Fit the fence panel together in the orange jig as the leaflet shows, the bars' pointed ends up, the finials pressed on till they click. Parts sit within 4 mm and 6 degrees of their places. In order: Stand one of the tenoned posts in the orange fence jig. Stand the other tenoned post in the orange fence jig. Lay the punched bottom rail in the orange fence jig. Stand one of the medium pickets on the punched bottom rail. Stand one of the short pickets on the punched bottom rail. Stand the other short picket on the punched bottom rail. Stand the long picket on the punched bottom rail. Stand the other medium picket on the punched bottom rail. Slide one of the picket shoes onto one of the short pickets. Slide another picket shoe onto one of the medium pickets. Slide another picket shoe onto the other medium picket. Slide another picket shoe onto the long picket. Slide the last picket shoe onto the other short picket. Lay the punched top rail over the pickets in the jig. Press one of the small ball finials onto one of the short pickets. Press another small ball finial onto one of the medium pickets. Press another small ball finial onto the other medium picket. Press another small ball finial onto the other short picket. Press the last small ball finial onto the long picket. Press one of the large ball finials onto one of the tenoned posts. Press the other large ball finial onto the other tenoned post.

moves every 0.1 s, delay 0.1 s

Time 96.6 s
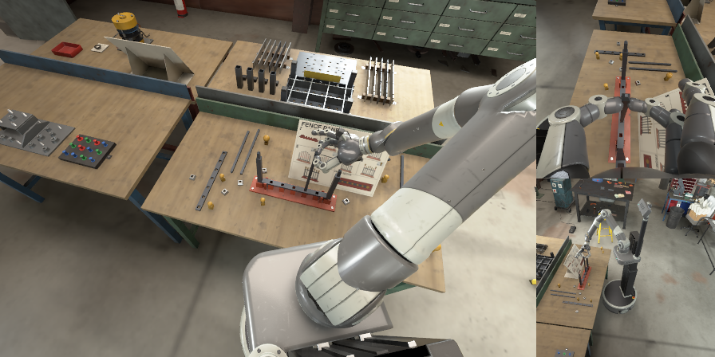C558 R542683388425561524528498596005t500484656i530595676m500513659r470594676e592559316 E490558

R499504500
R500504500
R500504500
R500505500
R500505500
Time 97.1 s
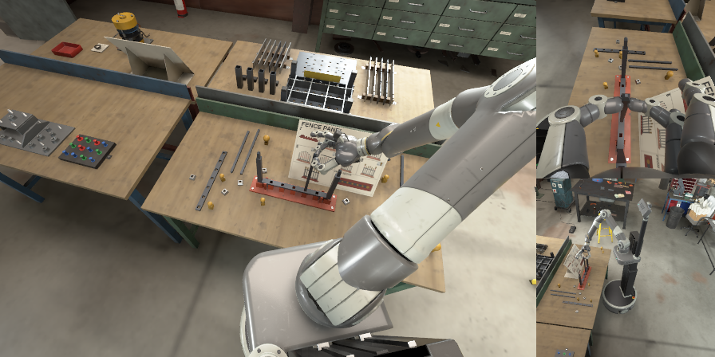C558 R542686388425562524529497596005t500484656i530595676m500513659r470594676e592560317 E490558

R500504500
R500504500
R500504500
R500505500
R500505499
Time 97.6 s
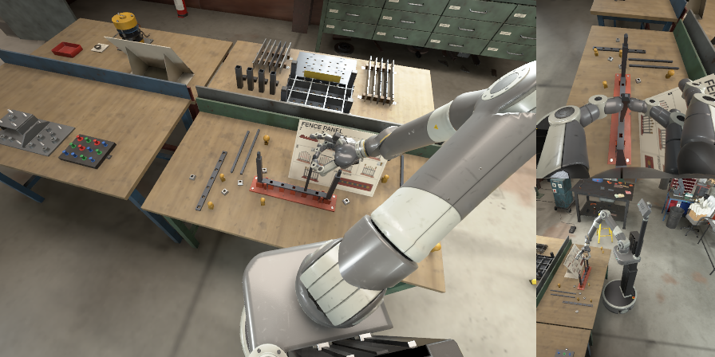C558 R542689388425562524528497596005t500484656i530595676m500513659r470594676e593562318 E490558

R500504499
R501504500
R500504500
R500505500
R500505500
